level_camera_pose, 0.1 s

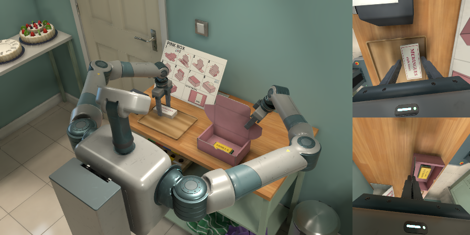R 277 1146 1286, -37 88 28, -62 -1 -79, 3. L -132 1272 1586, 0 100 0, 55 0 84, 71. Base. Camera 1301, -3 64 77, 100 5 0
R569786572463588528438499421003 L467818647500600500555500584071 B500500500

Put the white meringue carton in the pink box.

R569786572463588528438499421000 L467818646500600500555500584067
